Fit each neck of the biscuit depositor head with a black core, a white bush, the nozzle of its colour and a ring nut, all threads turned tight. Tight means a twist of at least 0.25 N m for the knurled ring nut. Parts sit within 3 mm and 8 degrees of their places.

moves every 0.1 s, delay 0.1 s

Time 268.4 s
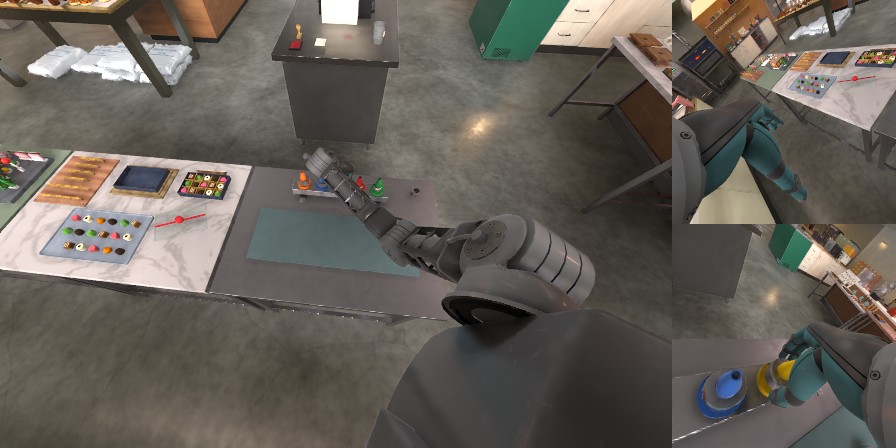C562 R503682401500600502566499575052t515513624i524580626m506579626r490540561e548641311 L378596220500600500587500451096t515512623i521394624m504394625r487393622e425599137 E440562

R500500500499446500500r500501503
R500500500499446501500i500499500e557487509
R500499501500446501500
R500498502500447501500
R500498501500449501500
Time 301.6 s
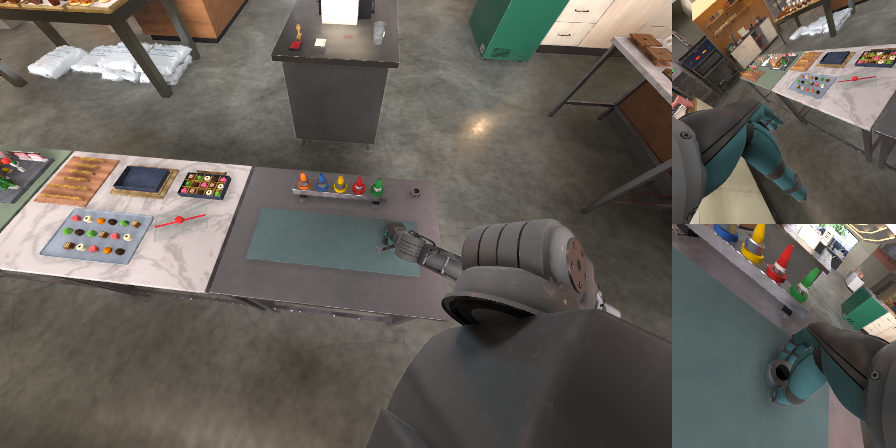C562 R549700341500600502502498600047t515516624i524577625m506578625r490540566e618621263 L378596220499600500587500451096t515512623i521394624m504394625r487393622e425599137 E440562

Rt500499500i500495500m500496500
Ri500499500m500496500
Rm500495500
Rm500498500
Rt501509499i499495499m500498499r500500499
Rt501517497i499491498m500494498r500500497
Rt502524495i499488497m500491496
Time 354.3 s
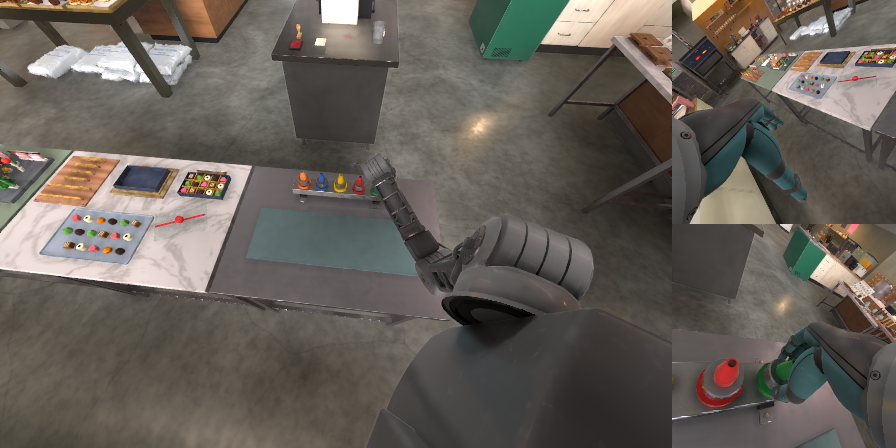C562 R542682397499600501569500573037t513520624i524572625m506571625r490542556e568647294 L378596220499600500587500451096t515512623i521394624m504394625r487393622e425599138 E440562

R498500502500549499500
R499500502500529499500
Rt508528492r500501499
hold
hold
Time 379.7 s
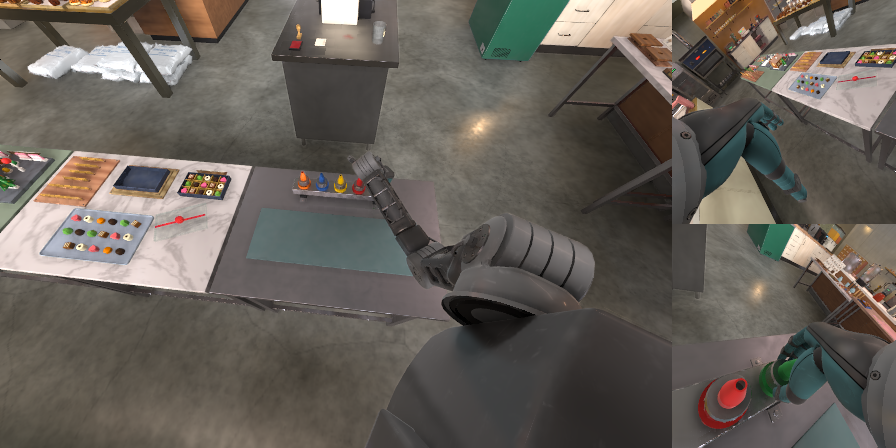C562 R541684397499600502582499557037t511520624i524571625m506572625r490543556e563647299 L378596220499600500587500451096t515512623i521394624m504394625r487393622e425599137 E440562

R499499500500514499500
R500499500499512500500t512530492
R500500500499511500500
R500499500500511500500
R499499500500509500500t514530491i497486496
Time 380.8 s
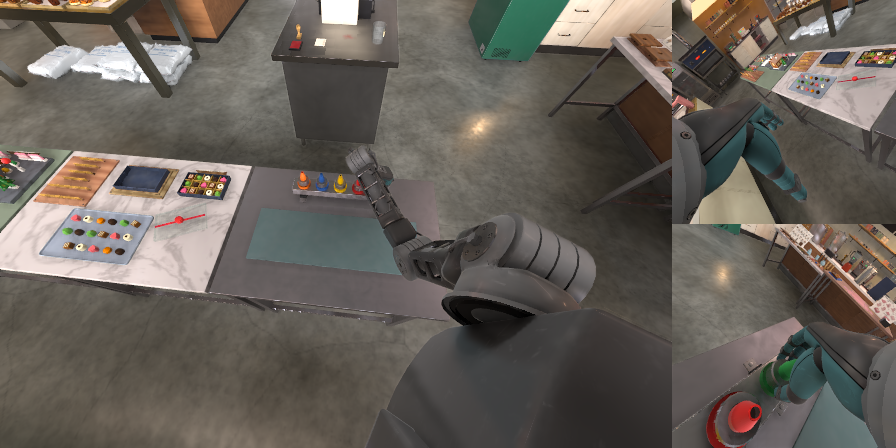C562 R541684397500600502594500533037t510521624i526571625m506573625r490543556e553645303 L378596220499600500587500451096t515512623i521394624m504394625r487393622e425599137 E440562

R500499500500511500500t517530491
R500500499500512500500
R500500499500512500500
R500499499500512500500t517531490m499484494
R499500499500510500500e495496508
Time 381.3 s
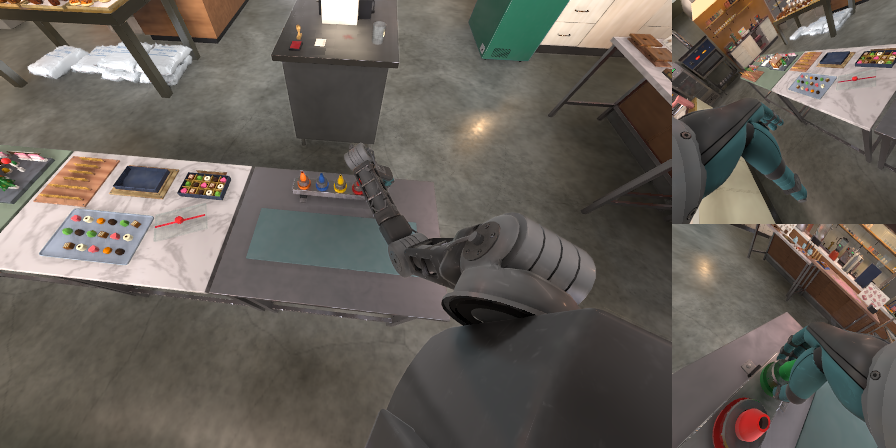C562 R541684397500600502598500519037t511520624i526571625m506573625r490543556e550644305 L378596220499600500587500451096t515512623i521394624m504394625r487393622e425599137 E440562

R499499501
Rt518531490i496484496
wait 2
Rt511517497i498491498m500492498
Rt501502500i500499500m500499500
Rt500498500i501502500m500502500
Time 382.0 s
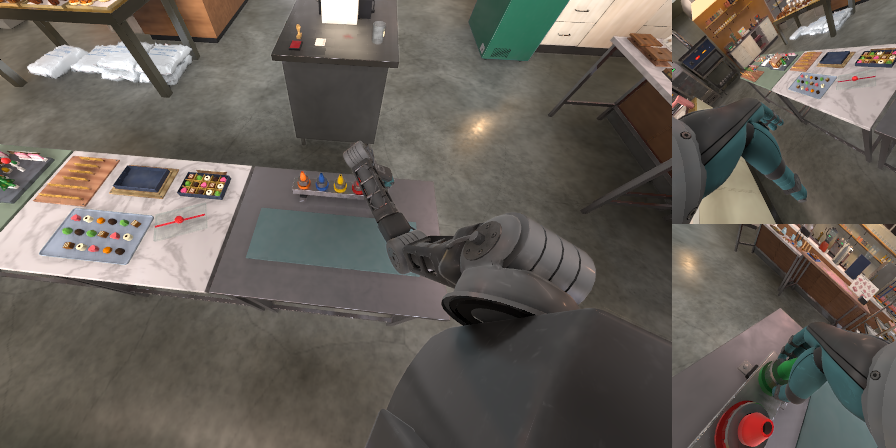C562 R541684397500600502599500512037t512520624i524572625m506573625r490543556e549643307 L378596220499600500587500451096t515512623i521394624m504394625r487393622e425599137 E440562

Rt500496500i501504500m500504500
Rt502491500i500509500m500509500r500499502
Rt503490500i499510500m500511500r500499505
Rt503494500i499506500m500506500r500498508
Rt502499500m500501500r500498506
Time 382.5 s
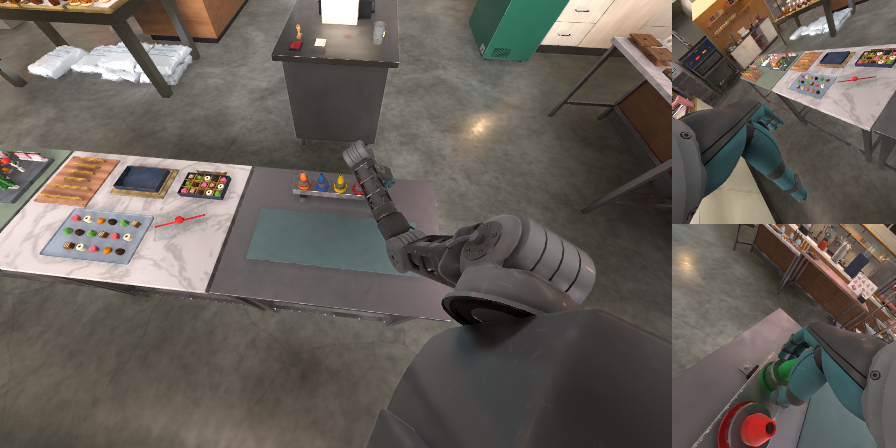C562 R541684397500600502599500510055t513511624i525581626m506582626r490542557e548643307 L378596220499600500587500451096t515512623i521394624m504394625r488393622e425599137 E440562

Rr500499505
Rr500500503
R500497500
R500492500
R500486504500499500500
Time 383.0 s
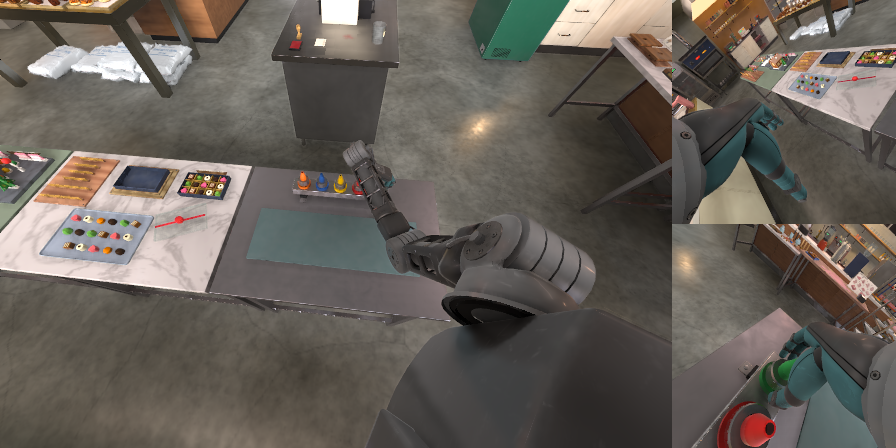C562 R541684397500600502599500510058t515510624i524583626m506583626r490540565e548643307 L378596220499600500587500451096t515512623i521394624m504394625r487393622e425599137 E440562

R500478510499497500500
R501473519500493500500
R501473532500488500500
R502476540500484500500
R501478545500483500500
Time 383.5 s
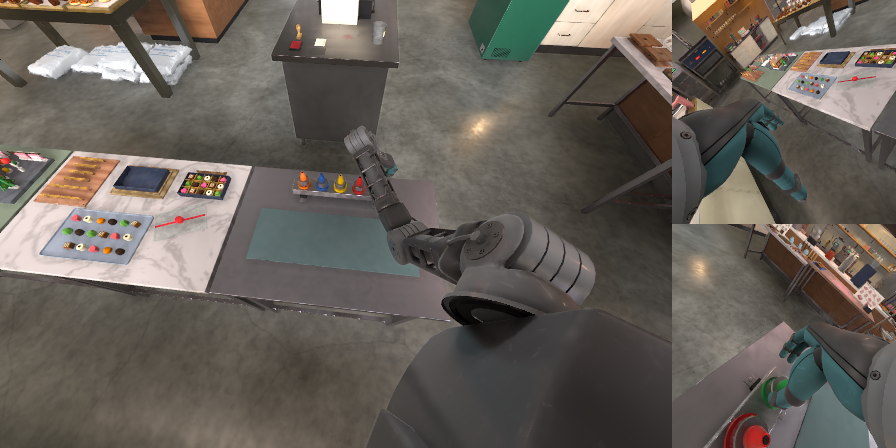C562 R542672405500600502598500520058t515510624i524583626m506583626r490541566e549640314 L378596220499600500587500451096t515512623i521394624m504394625r487393622e425599137 E440562

R501481543500483500500
R501484539500485500500
R501488531500488500500
R501492521500492501500
R501496511501495501500
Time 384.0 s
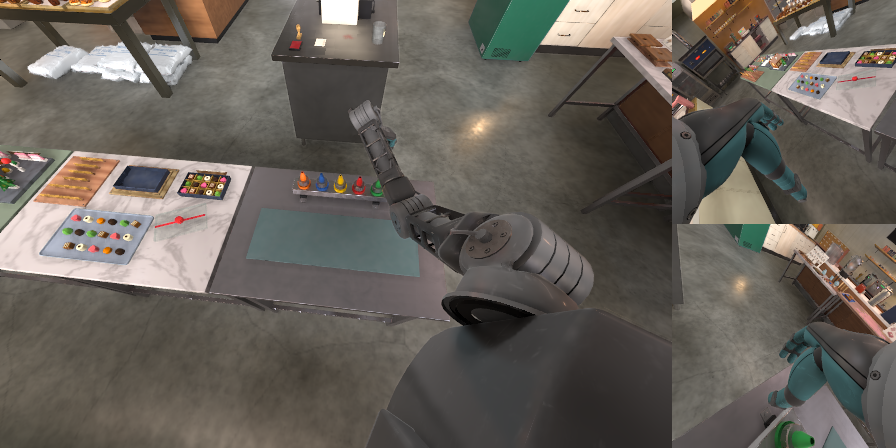C562 R542662426500600501588500547058t515510624i524583626m506583626r490541566e550630328 L378596220499600500587500451096t515512623i521394624m504394625r487393622e425599137 E440562

hold
R500500500
hold
hold
hold
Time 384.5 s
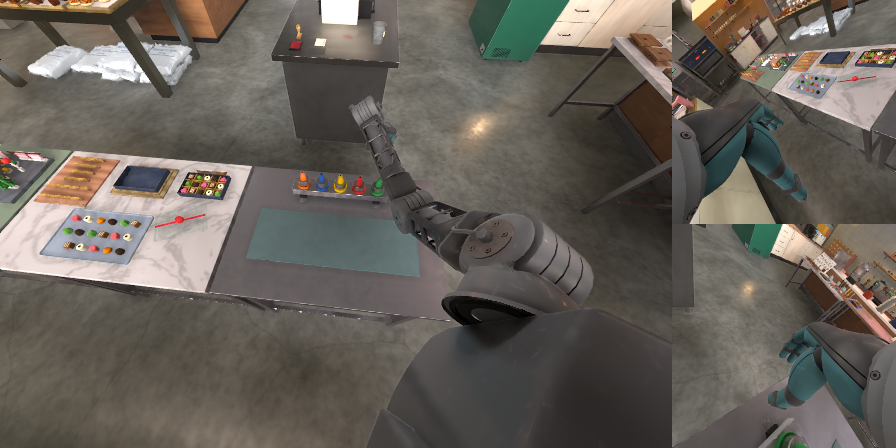C562 R542661429499600501586500551058t515510624i524583626m506583626r490541566e551629329 L378596220499600500587500451096t515512623i521394624m504394625r487393622e425599137 E440562

hold
hold
hold
hold
hold
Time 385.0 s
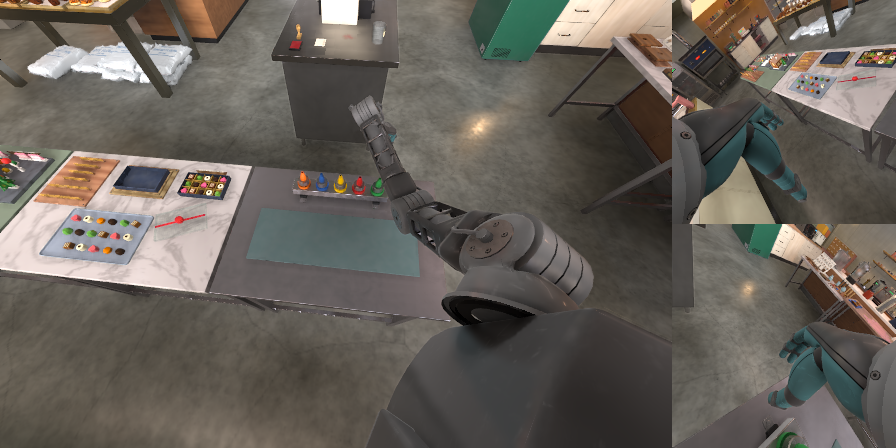C562 R542661429499600502586500551058t515510624i524583626m506583626r490541566e551629329 L378596220499600500587500451096t515512623i521394624m504394625r487393622e425599137 E440562

done
